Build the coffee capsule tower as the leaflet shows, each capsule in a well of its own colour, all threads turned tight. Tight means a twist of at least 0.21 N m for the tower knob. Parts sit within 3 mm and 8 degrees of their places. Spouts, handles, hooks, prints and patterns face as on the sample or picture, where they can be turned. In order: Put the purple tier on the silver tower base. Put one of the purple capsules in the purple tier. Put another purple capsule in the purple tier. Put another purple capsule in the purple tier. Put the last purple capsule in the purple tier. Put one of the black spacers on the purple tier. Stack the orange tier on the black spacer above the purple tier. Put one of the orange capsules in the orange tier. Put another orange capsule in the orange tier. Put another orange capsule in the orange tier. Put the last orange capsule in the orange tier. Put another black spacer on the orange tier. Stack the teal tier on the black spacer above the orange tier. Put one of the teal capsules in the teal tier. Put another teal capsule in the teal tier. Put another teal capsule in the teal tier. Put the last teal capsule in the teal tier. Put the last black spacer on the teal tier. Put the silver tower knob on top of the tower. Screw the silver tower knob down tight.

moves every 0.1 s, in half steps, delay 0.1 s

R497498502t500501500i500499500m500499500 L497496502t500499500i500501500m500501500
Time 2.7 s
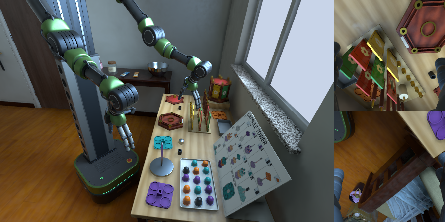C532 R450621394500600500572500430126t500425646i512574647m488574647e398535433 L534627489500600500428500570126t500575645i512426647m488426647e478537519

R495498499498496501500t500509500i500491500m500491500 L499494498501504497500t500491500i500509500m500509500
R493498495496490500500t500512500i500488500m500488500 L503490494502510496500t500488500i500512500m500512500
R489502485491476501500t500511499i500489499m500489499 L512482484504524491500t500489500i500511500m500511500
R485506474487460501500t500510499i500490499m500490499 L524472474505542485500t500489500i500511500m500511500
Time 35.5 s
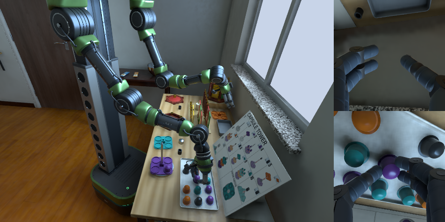C532 R537669384494599513461486591018t500482646i512516647m488518647e454594426 L600627485546586481538500592031t500524646i512477647m488477647e496604521

R396464503t500506498
R377474505i500496498m500493498
R369478505
R366480508
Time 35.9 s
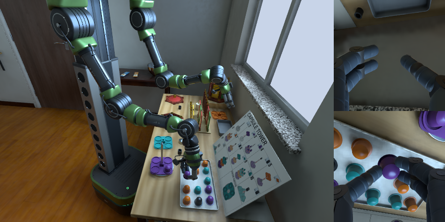C532 R522662384495599513461486591018t500482646i512516647m488518647e440603431 L600627485546586481538500592031t500524646i512477647m488477647e496604521

R367484512i500497499
R372488521500502500500
R382492531
R407494550500504500500
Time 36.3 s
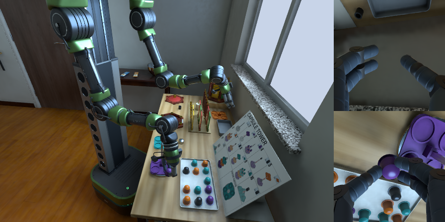C532 R501660386495599513461486591018t500482646i512515646m488518647e421610438 L600627485546586481538500592031t500524646i512477647m488477647e496604521

R432498562
R460506557501504502500
R480514540
R493512523
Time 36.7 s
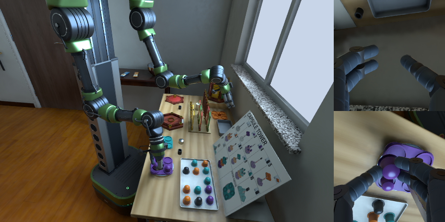C532 R488659395495599513463487592018t500482646i512515646m488518647e408612445 L600626485547586481538500592031t500524646i512477647m488477647e496604521

R497508509
hold
hold
hold
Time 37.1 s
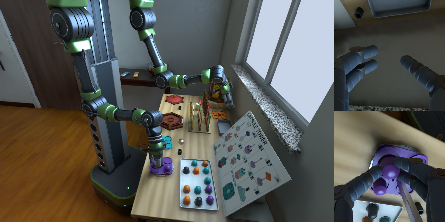C532 R487661397495599513464486592018t500482646i512515646m488518647e407612446 L600627485546586481538500592031t500524646i512477647m488477647e496604521

R497506503499500498500
R497516503499500496500
R497530503500500494500
R497536503
R496534501
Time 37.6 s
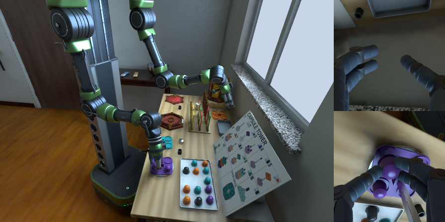C532 R487664398497599513463487592018t500482646i512515646m488518647e406612447 L600627485546586481538500592031t500524646i512477647m488477647e496604521

R498528501
R498516501
hold
hold
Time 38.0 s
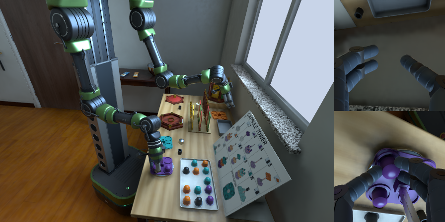C532 R487669398497599513463487592018t500482646i512515646m488518647e405612447 L600627485546586481538500592031t500524646i512477647m488477647e496604521

hold
Rt500505499i500498500m500495499
Rt500502500i500499500m500498500
Rt500499500i500501500m500501500
Rt500498500i500502500m500502500
Rt500497500i500504500m500503500
Rt500496500i500505500m500504500
Rt500495499i500505499m500504499
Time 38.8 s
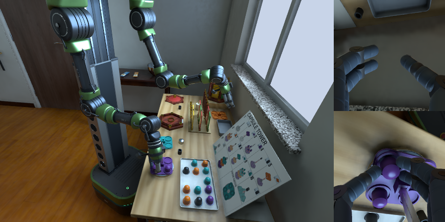C532 R487669398497599513463487592023t500479646i512519647m488521648e405612447 L600627485546586481538500592031t500524646i512477647m488477647e496604521

Ri500504500m500502499
Rt500498499
hold
R498496501
R498486501
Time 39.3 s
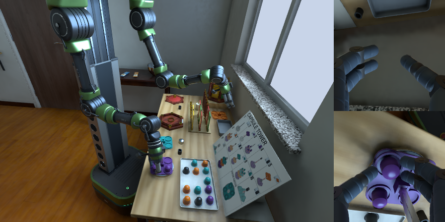C532 R487669398497599513463487592031t500475645i512523647m488523647e405612447 L600627485546586481538500592031t500524646i512477647m488477647e496604521

R500472500
R503454491499498498500
R510444480499494498500
R526454458499488496500
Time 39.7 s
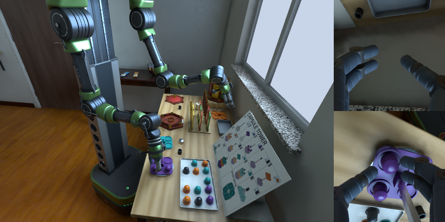C532 R487664397498599513463487592031t500475645i512523647m488523647e405612447 L600627485546586481538500592031t500524646i512477647m488477647e496604521

R548470440498484494500
R576486435498480492500
R598492440497478491500
R617496451497476491500
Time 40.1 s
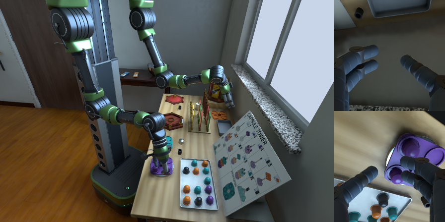C532 R496659388500599512454489588031t500475645i512523647m488523647e412612442 L600627485546586481538500592031t500524646i512477647m488477647e496604521

R629496458495478491500
R635496462495478491500
R637498463495478491500
R637498463497476491500
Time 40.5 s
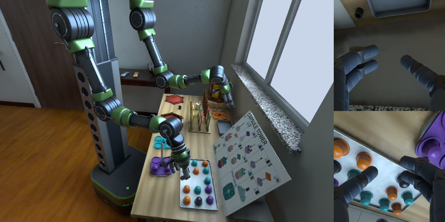C532 R517659380503599510443493582031t500475645i512523647m488523647e428608434 L600627485547586481538500592031t500524646i512477647m488477647e496604521

R635500464497476491500
R627502464496478489500
R616506468497480491500
R585512476498486492500
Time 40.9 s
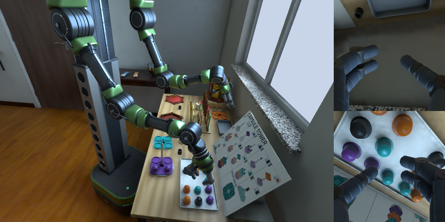C532 R539660374506599509432497573031t500475645i512523647m488523647e446598425 L600627485546586481538500592031t500524646i512477647m488477647e496604521

R553518487498492494500
R523516494
hold
hold
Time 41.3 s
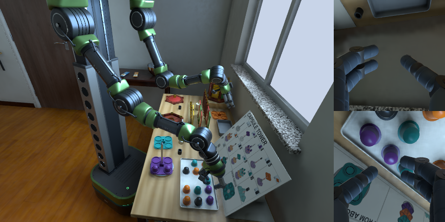C532 R549662372508599509428500570031t500475645i512523647m488523647e456590420 L600627485546586481538500592031t500524646i512477647m488477647e496604521

hold
hold
R496508501
R494520502
R494534502
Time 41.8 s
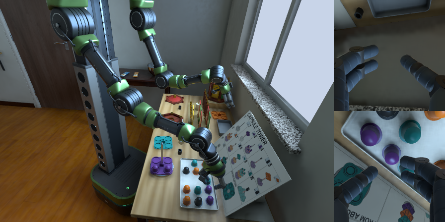C532 R549663372508599508428500570031t500475645i512523647m488523647e457590419 L600627485546586481538500592031t500524646i512477647m488477647e496604521

R494544502500498500500
R496540501
R496532501
R496518501
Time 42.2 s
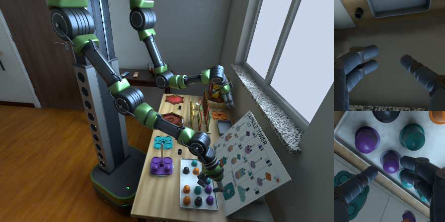C532 R548669372508599509428500569031t500475645i512523647m488523647e458588419 L600627485546586481538500592031t500524646i512477647m488477647e496604521

hold
hold
R499498503
hold
hold
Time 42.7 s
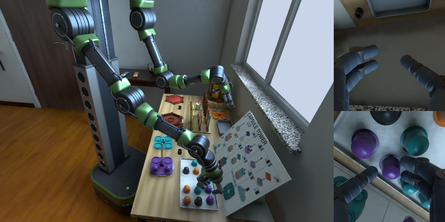C532 R548672372508599509428500569031t500475645i512523647m488523647e459588418 L600626485546586481538500592031t500524646i512477647m488477647e496604521

R498498501t500504500i500495500m500495500
hold
Rt500504500i500495500m500495500
Rt500504500i500495500m500495500
Rt500504500i500495500m500495500
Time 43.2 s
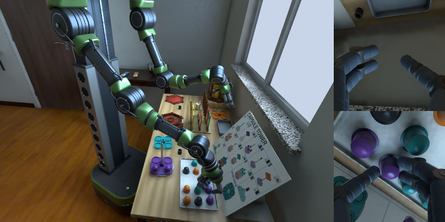C532 R548672372508599509428500569023t500479645i512519647m488519647e459587418 L600627485546586481538500592031t500524646i512477647m488477647e496604521

Rt500499500i500495500m500499500
Ri500498500
Rt500504499i500498499m500496499
Rt500506499
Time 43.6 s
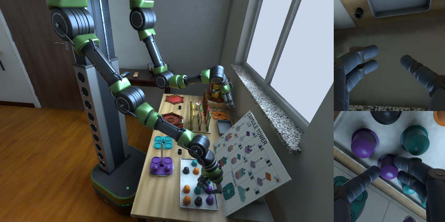C532 R548672372508599509428500569020t500479645i512515647m488517647e459587418 L600627485546586481538500592031t500524646i512477647m488477647e496604521

Rt500505499i500499499m500497499
R498490501m500497499
R498478501
R486460502500504500500
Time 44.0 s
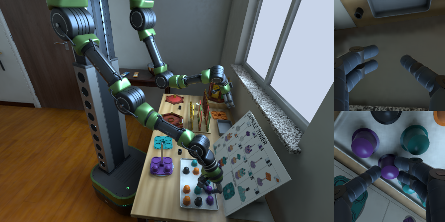C532 R549672372508599509428500569019t500481645i512515646m488517647e459587418 L600627485546586481538500592031t500524646i512477647m488477647e496604521

R463444508500508500500
R429440515502514499500m500496499
R397446521502518499500t500504499
R375460524502522499500i500497499m500495498
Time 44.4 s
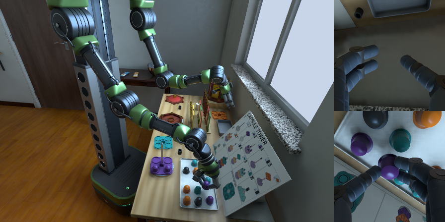C532 R542663373509599508431500573019t500481645i512515646m488517647e452594422 L600627485546586481538500592031t500524646i512477647m488477647e496604521

R361474527500526500500t500505498
R355482527502528499500
R351488528503528501500
R353490532503528501500t500504499
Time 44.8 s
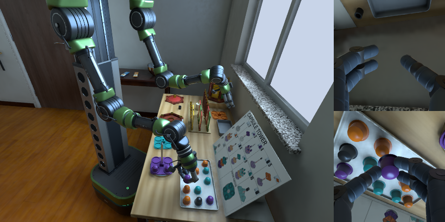C532 R520659377511599507443500582018t500481645i512515646m488517647e432606431 L600626485546586481538500592031t500524646i512477647m488477647e496604521

R352492536501530502500
R361494550501532502500
R373496569501534502500
R398498593501536502500
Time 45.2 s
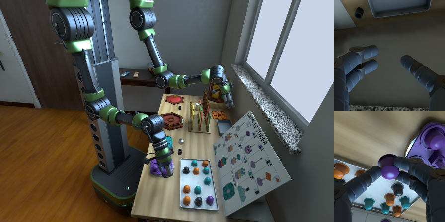C532 R497658383512599506457500591018t500481645i512515646m488517647e413611442 L600626485546586481538500592031t500524646i512477647m488477647e496604521

R429502612499538503500
R462504620499536503500
R488508618498534501500
R503512598500528500500
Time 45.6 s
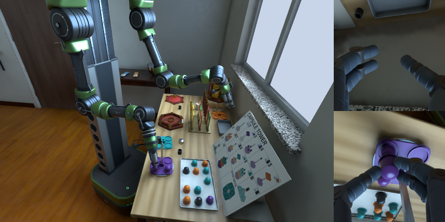C532 R486658401512599503477500597018t500481645i512515646m488517647e397612451 L600626485547586481538500592031t500524646i512477647m488477647e496604521

R509520571500520500500
R506520542501512502500
hold
hold
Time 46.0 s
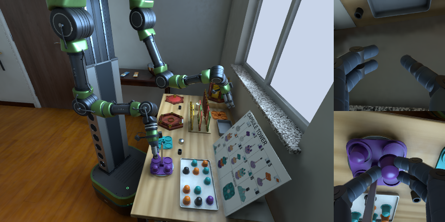C532 R487661412512599501488501599018t500481645i512515646m488517647e394612450 L600627485546586481538500592031t500524646i512477647m488477647e496604521

hold
hold
R497508503
R496516506
R494530508
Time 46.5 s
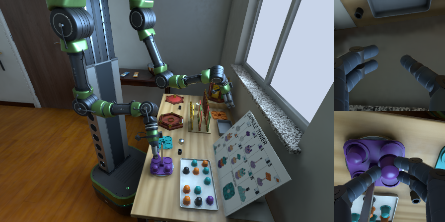C532 R487662413512599501489500599018t500481645i512515646m488517647e395612450 L600627485546586481538500592031t500524646i512477647m488477647e496604521

R494538508
R497536505
R497528503
hold
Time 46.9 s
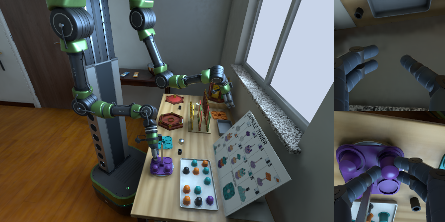C532 R486667414511599501489500599018t500481645i512515646m488517647e394612450 L600627485546586481538500592031t500524646i512477647m488477647e496604521

R498506501
hold
hold
Rt500502499i500499499m500497499
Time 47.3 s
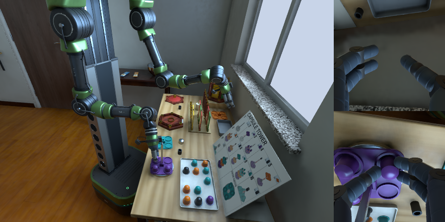C532 R486669414512599501489500599019t500480645i512515647m488518647e393612450 L600627485546586481538500592031t500524646i512477647m488477647e496604521

Rt500501500i500500501m500500501
Rt500498500i500502500m500502500
Rt500497500i500503500m500503500
Rt500496500i500504500m500504500
Rt500496500i500505500m500505500
Rt500498500i500505500
Ri500504500
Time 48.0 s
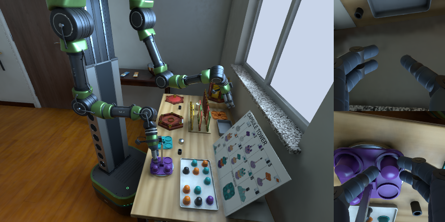C532 R486669414512599501489500599028t500476645i512520647m488522647e393612450 L600627485546586481538500592031t500524646i512477647m488477647e496604521

R498492501
R498480501
R499464496
R498446486499496498500
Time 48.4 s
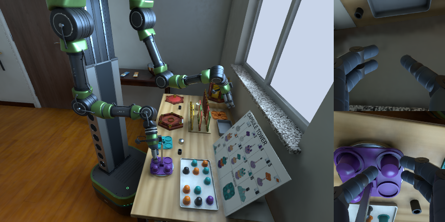C532 R486667414512599501489500599031t500476645i512523647m488523647e393612450 L600627485546586481538500592031t500524646i512477647m488477647e496604521

R496442461499490498500
R492454431497482499500
R495470403497474499500
R502482386496470499500
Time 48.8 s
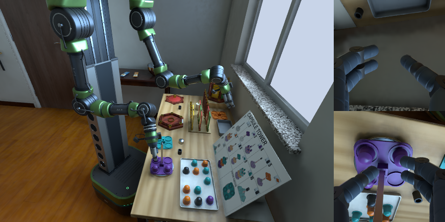C532 R486659407512599502482501598031t500476645i512523647m488523647e394612451 L600627485546586481538500592031t500524646i512477647m488477647e496604521

R521490379496466499500
R547494381494466500500
R576496393492466501500
R601496410490468501500
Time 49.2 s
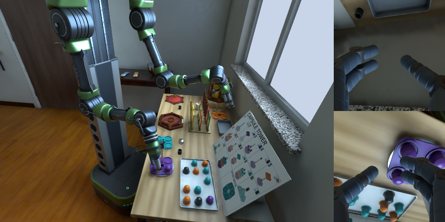C532 R490658388512599502464502593031t500476645i512523647m488524647e402612449 L600626485546586481538500592031t500524646i512477647m488477647e496604521

R617498426488470502500
R625498438488472502500
R629498445488474502500
R630498447490474501500
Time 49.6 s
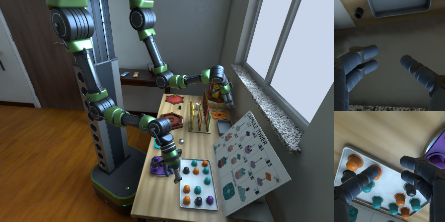C532 R510658375510599498448507585031t500476645i512523647m488523647e419610438 L600627485547586481538500592031t500524646i512477647m488477647e496604521

R630500449490476501500
R630502449490476501500
R627504452490476501500
R618508455489478499500
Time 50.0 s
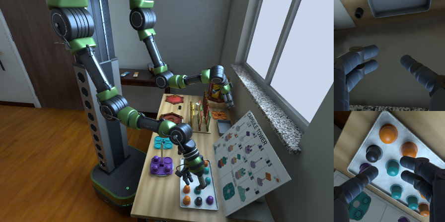C532 R531659366509599494437510577031t500476645i512523647m488523647e438603428 L600627485547586481538500592031t500524646i512477647m488477647e496604521

R596512464491482499500
R564520477493488498500
R534520489
hold
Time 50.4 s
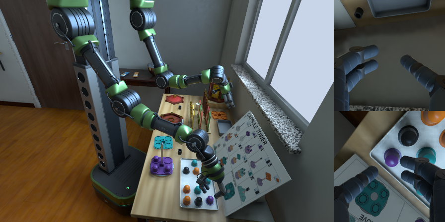C532 R547661360509599491430513570031t500476645i512523647m488523647e454592420 L600627485546586481538500592031t500524646i512477647m488477647e496604521

hold
hold
hold
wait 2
R496498501
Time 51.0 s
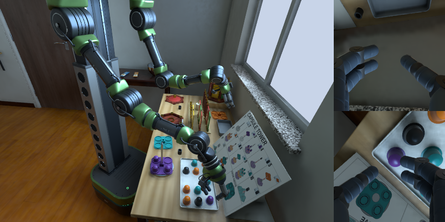C532 R548663360510599490429514569031t500476645i512523647m488523647e456590419 L600627485546586481538500592031t500524646i512477647m488477647e496604521

hold
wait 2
R497508503500498500500
R495520504
R495534504
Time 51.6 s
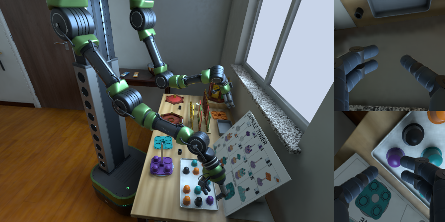C532 R548663360510599490429514569031t500476645i512523647m488523647e456590419 L600627485546586481538500592031t500524646i512477647m488477647e496604521

R495542504
R497540503
R499532503500500500500
R499518503
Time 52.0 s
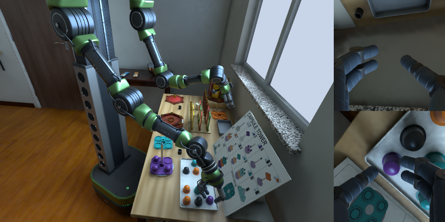C532 R547670360510599490429514569031t500476645i512523647m488523647e457589418 L600627485546586481538500592031t500524646i512477647m488477647e496604521

hold
R496502501
R496498501
hold
hold
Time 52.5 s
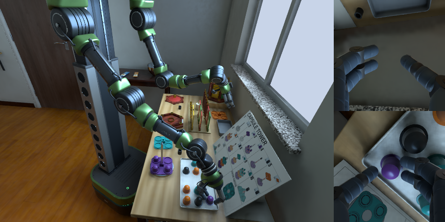C532 R547672360510599490429514569031t500476645i512523647m488523647e459587417 L600626485546586481538500592031t500524646i512477647m488477647e496604521

Rt500504500i500495500m500494499
hold
Rt500504500i500495500m500494500
Rt500504500i500495500m500495500
Rt500504500i500495500m500495500
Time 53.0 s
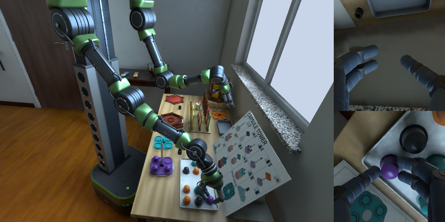C532 R547672360510599490429514569022t500479645i512519647m488518646e458587417 L600627485546586481538500592031t500524646i512477647m488477647e496604521

Rt500499500i500495500m500500499
Rt500502499i500499499m500498499
Rt500506498i500498499m500496499
R498490501t500505498i500499499m500497499
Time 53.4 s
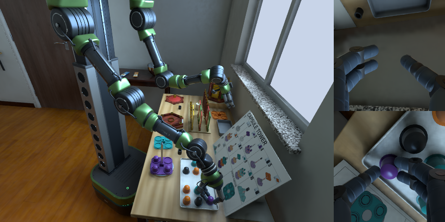C532 R547672360510599490429514569020t500480645i512516647m488517646e458587417 L600627485546586481538500592031t500524646i512477647m488477647e496604521

R498478501t500504499
R491462511
R478446530i500498499m500496499
R460442557502502499500
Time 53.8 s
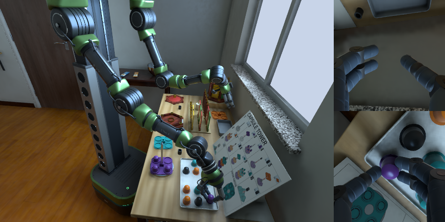C532 R547668361510599490429514569019t500481645i512516647m488517647e457589418 L600627485546586481538500592031t500524646i512477647m488477647e496604521

R443446584
R430454601502502499500
R426462613502502499500t500504499i500497499m500495499
R425466617501504497500
